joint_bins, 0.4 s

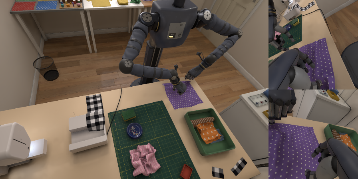R joints 64 38 -95 113 52 -44 32, 413 -10 850, -13 6 -99, 57 82 -2, 21, tips 15 22 124, 15 72 125, 6 44 74, -10 40 66, -22 39 59. L joints 49 68 -87 130 70 -39 -18, 300 154 843, -9 0 -100, -22 98 1, 21, tips 15 -22 124, 16 -71 125, 6 -43 74, -10 -40 66, -22 -39 59. Torso joints 729. Base. Camera 874 -573 1677, -54 23 -81, 28 96 8

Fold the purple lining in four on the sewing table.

141 109 118 97 168 144 72 56 128 128 128 128 128 128 128 128 128 128 128 128 128 128 128 125 116 125 125 119 127 122 55 128 128 128 128 128 128 128 128 128 128 128 128 128 128 128 128 128 128 128
